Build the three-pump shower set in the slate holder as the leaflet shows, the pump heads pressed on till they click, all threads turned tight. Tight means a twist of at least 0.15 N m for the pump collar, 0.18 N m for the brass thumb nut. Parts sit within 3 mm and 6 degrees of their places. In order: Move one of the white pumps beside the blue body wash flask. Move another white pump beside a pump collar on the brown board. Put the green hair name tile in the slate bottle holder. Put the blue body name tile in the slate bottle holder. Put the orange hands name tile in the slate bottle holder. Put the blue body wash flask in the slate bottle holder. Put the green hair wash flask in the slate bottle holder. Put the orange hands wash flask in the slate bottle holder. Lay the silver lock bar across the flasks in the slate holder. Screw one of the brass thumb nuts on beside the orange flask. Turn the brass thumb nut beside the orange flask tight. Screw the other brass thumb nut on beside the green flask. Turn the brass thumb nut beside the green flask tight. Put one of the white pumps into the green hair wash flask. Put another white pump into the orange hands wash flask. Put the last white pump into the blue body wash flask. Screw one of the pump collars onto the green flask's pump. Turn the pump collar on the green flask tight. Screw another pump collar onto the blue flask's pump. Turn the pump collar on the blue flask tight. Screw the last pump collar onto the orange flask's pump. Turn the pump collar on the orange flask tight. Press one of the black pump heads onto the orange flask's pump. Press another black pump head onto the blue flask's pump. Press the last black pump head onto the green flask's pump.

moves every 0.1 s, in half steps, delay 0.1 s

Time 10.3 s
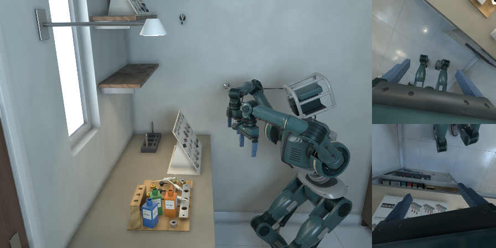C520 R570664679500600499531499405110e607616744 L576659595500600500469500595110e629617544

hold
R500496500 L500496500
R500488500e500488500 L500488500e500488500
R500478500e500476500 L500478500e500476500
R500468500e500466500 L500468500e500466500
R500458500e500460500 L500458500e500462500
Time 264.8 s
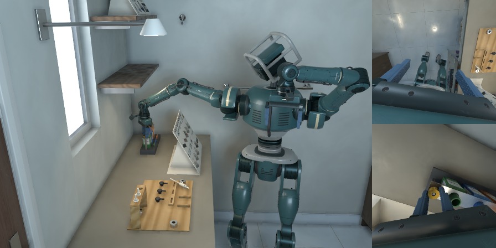C520 R432692724498600499457500590026e497604704 L599610548500600500405500532110e672567561

R500500498500606498500
R500500498500606498500
R500500498500608500500
R500500498500606500500
R500500500500602500500
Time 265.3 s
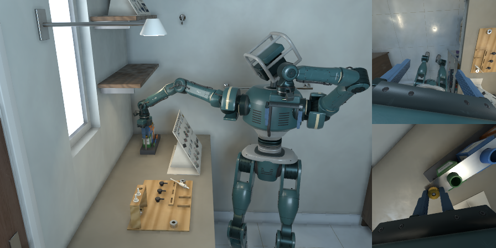C520 R432692723499600499552501585026e494602699 L599610548500600500405500532110e672567561

R500500500500590500500
R500500500500572500510
R500500500500542500500
hold
R500500500
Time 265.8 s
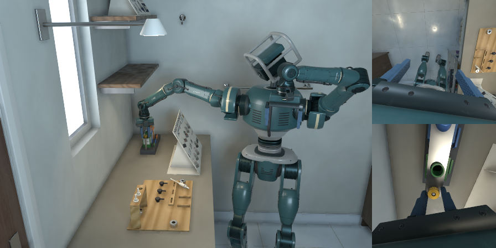C520 R431692723499600499595501530036e492601696 L599610548500600500405500532110e672567561

hold
hold
R500498500500500500495
hold
R500500500500500500495
hold
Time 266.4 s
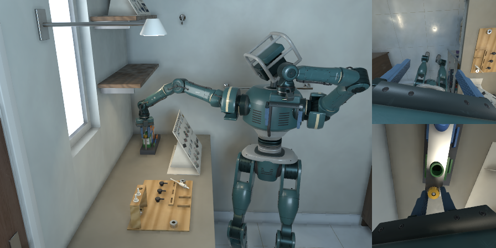C520 R431692723499600499596501529031e492601696 L599610548500600500405500532110e672567561

R500500500500500500495
hold
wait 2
R500500500500524500500e500502502
R500500500500552500500
R500500500500574500500
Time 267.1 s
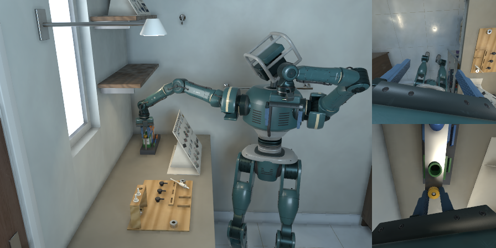C520 R431692723499600499598501517026e492601696 L599610548500600500405500532110e672567561

R500502500500586500500
R500502500500580500500
R500502500500568498500
R500502500500560498500
R500502500500556500500
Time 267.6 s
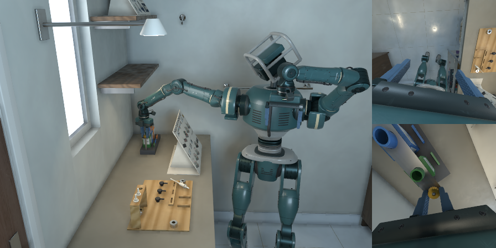C520 R431692723499600499587501450026e490602693 L599610548500600500405500532110e672567561

R500502500500554500500
R500502500500552500500
R500500500498546500500
R500500500498536500505
R500500500500520500500
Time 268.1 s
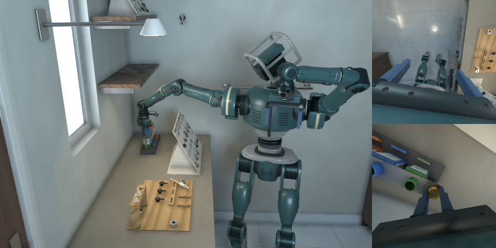C520 R431692723499600499555500417025e489602691 L599610548500600500405500532110e672567561

R500500500500508500500
hold
hold
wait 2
R500500500500514500500
R500500500500528500500
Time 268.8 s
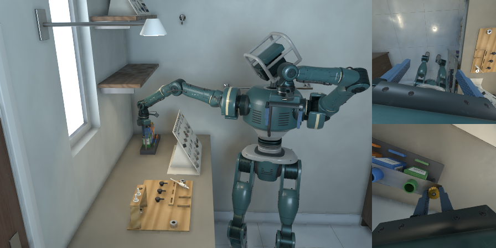C520 R431692723499600499550500413024e489602690 L599610548500600500405500532110e672567561

R500500500500534500500
R500500500500532500500
R500500500500520500500
R500500500500508500500
hold
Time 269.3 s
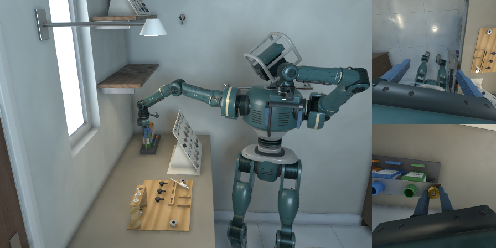C520 R431692723499600499528499404024e488602689 L599610548500600500405500532110e672567561

hold
R500500500500516500500
R500500500500530500500
R500500500500536500500
R500500500500534500500
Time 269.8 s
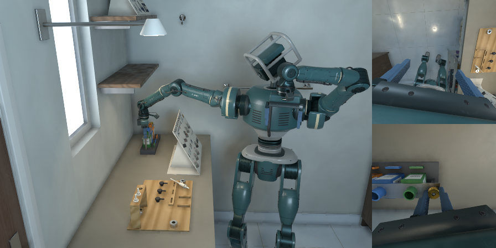C520 R431692723499600499515499401025e488602689 L599610548500600500405500532110e672567561

R500500500500522500500
R500500500500510500505
hold
hold
hold
hold
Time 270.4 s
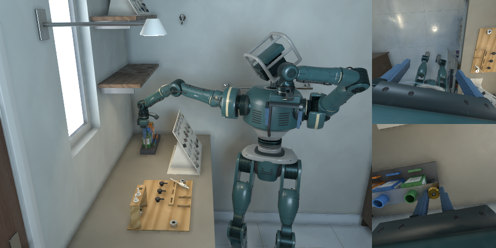C520 R431692723499600499502499400025e488602688 L599610548500600500405500532110e672567561

R500500500500500500513
hold
hold
hold
R500496500
R500488500
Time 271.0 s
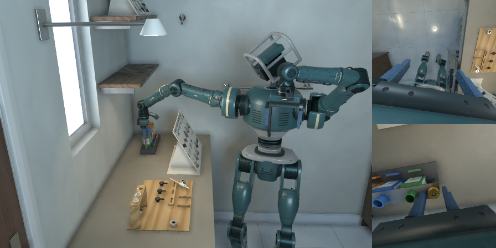C520 R431692723499600499502499400038e488602688 L599610548500600500405500532110e672567561

R501476494500498500500
R500466482500492498500e514464503
R501464455500480498500e512452495
R501474420501464496500e509446480
R501482395503454495495
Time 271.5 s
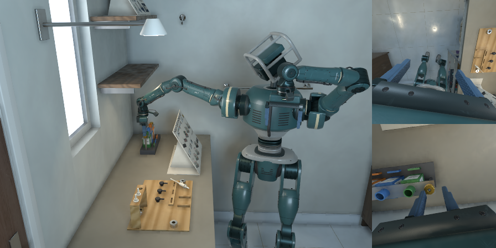C520 R431686719499600499509499400038e490595688 L599610548500600500405500532110e671567561

R500488381503448495500
R500490372503444495495
R500492370501442494495
R504492373499444494496
R510492375500444492500
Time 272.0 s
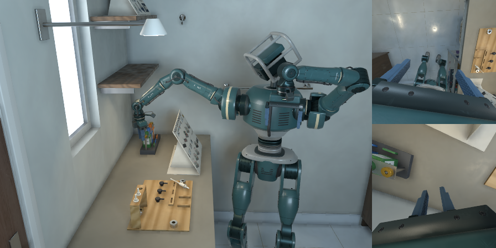C520 R431682687503600504555502416028e490584678 L599610548500600500405500532110e672567561

R523494378500444492500
R540496384500446492500
R552498387500444492500e505482472
R560498387500444490500e504486474
R565502392498444489500e503488472
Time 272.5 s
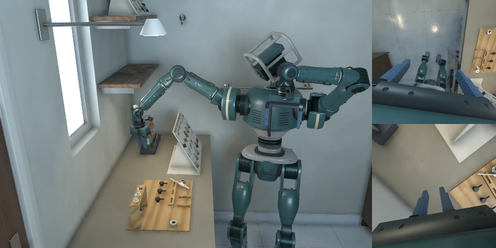C520 R439681655507599508590497456027e490579669 L599610548500600500405500532110e672567561

R570508398498446489500
R580520408498448489500
R589534421497448487500
R596544433497448487500
R601550440497448487500
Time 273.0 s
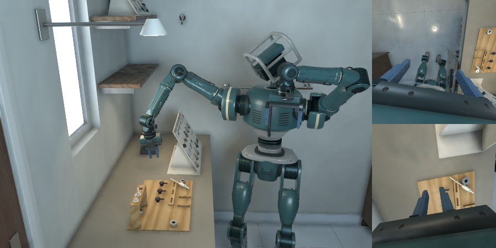C520 R460685628512598513599487505027e490578659 L599610548500600500405500532110e671567561

R600552442497450487500
R603554440497450487500
R600554442495452488500
R596550443493454488500
R581542454495460488500
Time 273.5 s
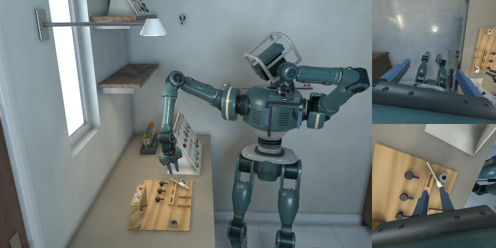C520 R487699612515597518584477550027e487584645 L599610548500600500405500532110e672567561

R557530467496472493500
R531516481495486495500
R512506493497494497500
hold
hold
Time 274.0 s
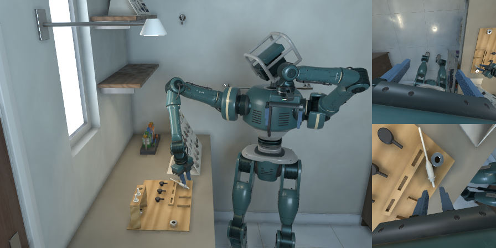C520 R501706605517597518568475569027e487589634 L599610548500600500405500532110e672567561

hold
hold
R500508500
R501516502
R502530507500502500500
R504540509
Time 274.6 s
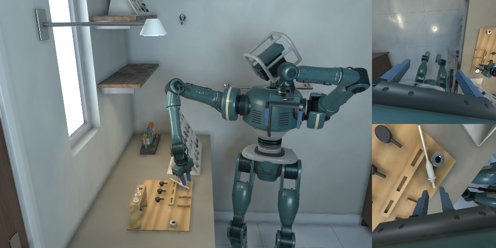C520 R501709605518597518568475569027e487590633 L599610548500600500405500532110e672567561

R506544508e496532483
R507538506e498526483
R503526505e498518489
R501514502500500500473e499510494
Re498506500
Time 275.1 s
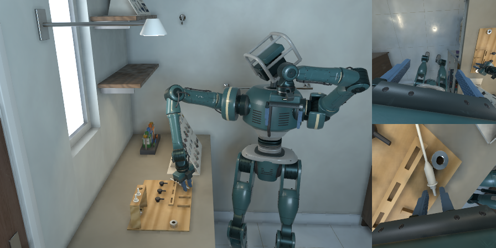C520 R502718607518597518569475568027e487597629 L599610548500600500405500532110e672567561

hold
hold
hold
hold
hold
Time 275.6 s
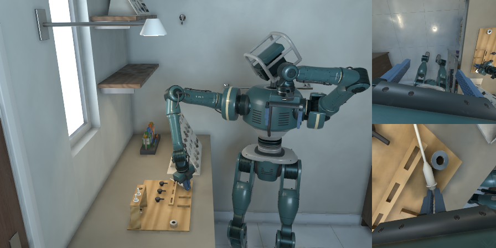C520 R502718607518597518569475568006e486598629 L599610548500600500405500532110e672567561

R500492502
R497480505502498500500
R485458519508490500500
R471436534513482497500
R456416553520472494500
R444404569525466492500
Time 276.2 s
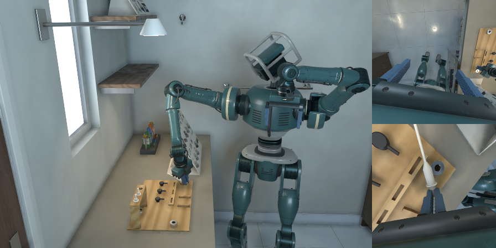C520 R499710611517596524564471571006e486592634 L599610548500600500405500532110e672567561

R439398574527462490500
R439396574529462489500
R437396575530462487500
R437396575528462484500
R437394575527462482500
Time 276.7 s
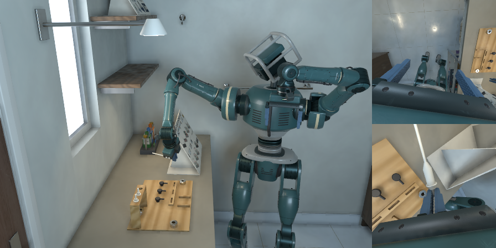C520 R484683630513586550534449579006e489579649 L599610548500600500405500532110e672567561

R435394575527464480500
R436406579530464476500
R435422589533462473500
R434448603537460468500
R431470615538458462500
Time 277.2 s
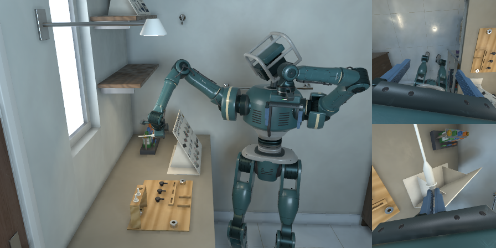C520 R467658651508568573495427568006e494570656 L599610548500600500405500532110e672567561

R430484621537458456500
R432490621535458451500
R436490622533462448500
R441490626535468447500
R451490628538474445500
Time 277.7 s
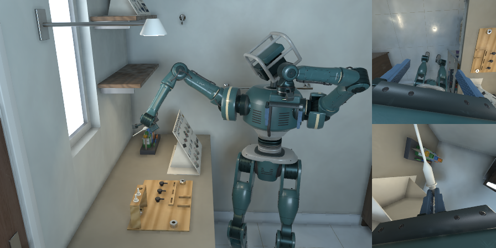C520 R449653683499540592443424533006e491575659 L599610548500600500405500532110e672567561

R458490630538476443500
R460490630537480439500
R461492628533484438500
R463494627528486437500
R468494618521490439500
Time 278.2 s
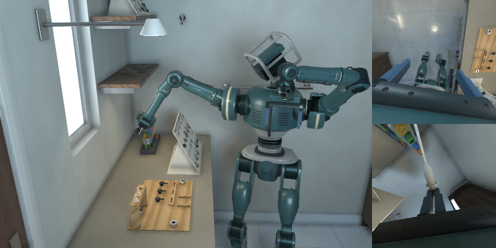C520 R438651718494510599408461498006e486585661 L599610548500600500405500532110e672567561

R474494590514494452500
R482496557508498467500
R491498529504498483500
hold
hold
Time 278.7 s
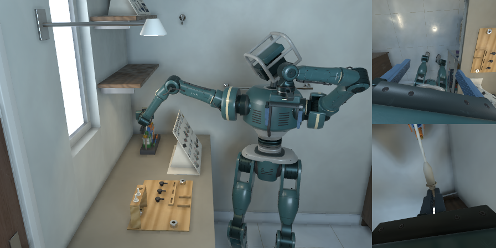C520 R432650738491501600400499491006e483593665 L599610548500600500405500532110e672567561

hold
R498506500
R498514500500500502500
R498526500
R498536500498500501500
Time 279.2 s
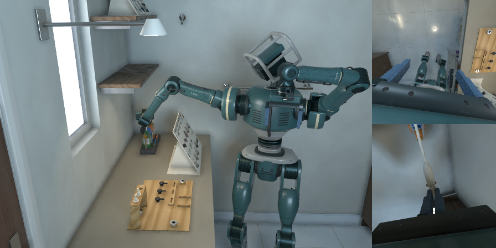C520 R432651738491501600400498491006e483594666 L599610548500600500405500532110e672567561

R498546500
R500552500
R500552500
R500546500
R500536500
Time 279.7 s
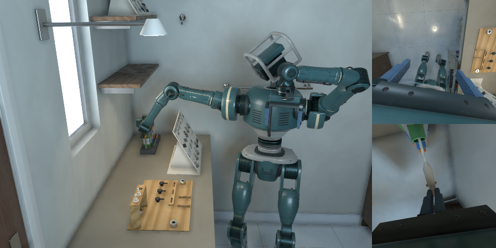C520 R432663738491502600400498491006e481603670 L599610548500600500405500532110e672567561

R500522500
R498510500
R500504500
hold
hold
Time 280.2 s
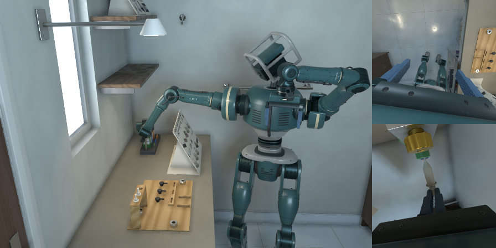C520 R432669738491502600400498491006e481608673 L599610548500600500405500532110e672567561

R500506500
R500512500
R500522502
R500528502
R502532500
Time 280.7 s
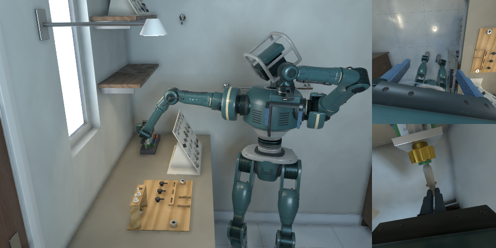C520 R432672738491502600400498491006e481611674 L599610548500600500405500532110e672567561

R500532500
R500530500
R500528500
R500522500
R500514500
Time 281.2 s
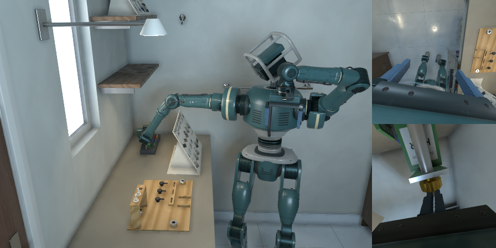C520 R432680738491502600400498491006e482619678 L599610548500600500405500532110e672567561

R500506500
hold
hold
R500500500500500500513
hold
hold
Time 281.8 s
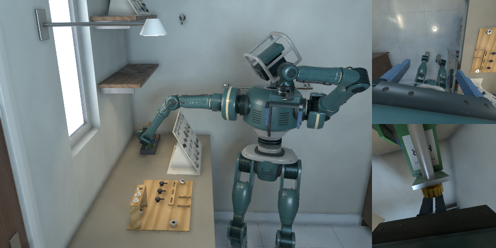C520 R432682738491502600400498491012e483621679 L599610548500600500405500532110e672567561

hold
R500500498500500500508
R500494492
R501486480500498500500
R494476457500492498500
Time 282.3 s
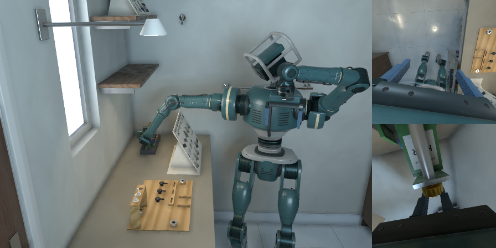C520 R432681737491502600400498491027e482621679 L599610548500600500405500532110e672567561

R487470433503484495500
R471468407508472492500
R459468387511462488500
R452468375512456486500
R448470372510452484500
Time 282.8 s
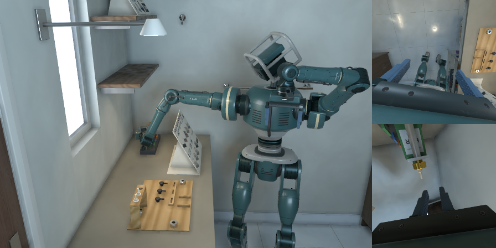C520 R426674717471499596404505471027e481611674 L599610548500600500405500532110e672567561

R449472370511450482500
R449472368511452482500
R452472367509452480500
R456476366508452477500
R469484365506452477500
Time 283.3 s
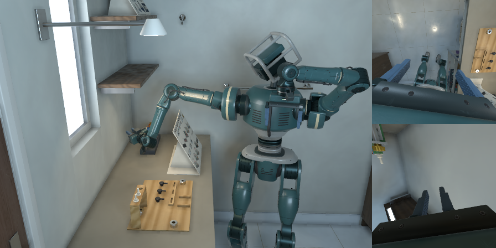C520 R413666682432499573428523434027e481603669 L599610548500600500405500532110e672567561

R482492362506452475500
R497498357507452473500
R510504356505454470500
R514508355501454469500
R516510358499456469500
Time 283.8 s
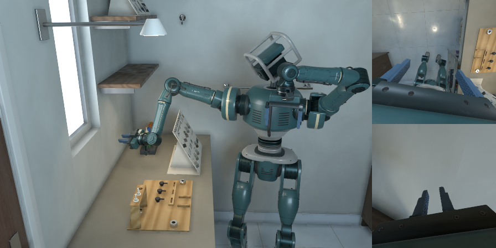C520 R410663645409516538470540413027e482594662 L599610548500600500405500532110e672567561

R525512362497456468500
R535514362498456467500
R550516368498460465500
R565522376499460463500
R575524378499460461500
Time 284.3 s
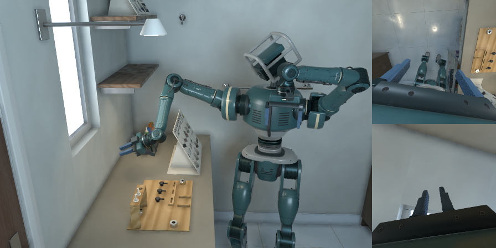C520 R419667607410544501519540410027e484589656 L599610548500600500405500532110e672567561

R579524379497462460500
R580524379493464459500
R582524382491464459500
R581522386487466460500
R575518393484470463500
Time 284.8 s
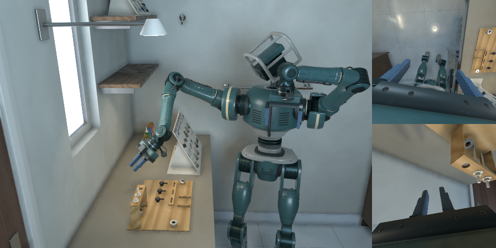C520 R440673575436571471560522423027e486585647 L599610548500600500405500532110e672567561

R557512419487478470500
R535508447491486479500
R516504475
R504502493499498498500
hold
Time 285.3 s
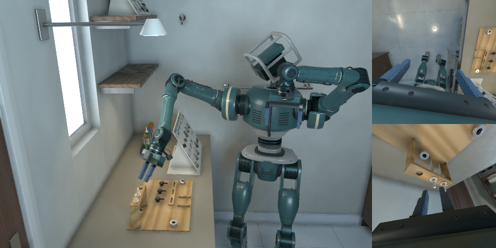C520 R453676555460579454576500434027e488586638 L599610548500600500405500532110e672567561

hold
R500500502
hold
R498504500
R495510495
R488518489
R483528484
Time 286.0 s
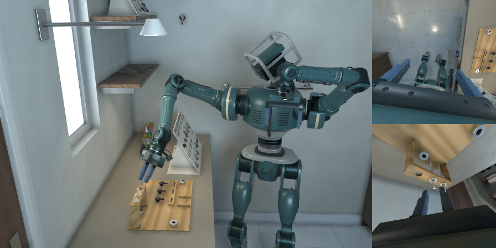C520 R453677555461579454576500435027e487586637 L599610548500600500405500532110e672567561

R482534481
R482534481
R487526485
R492516492
R495506495498500500473
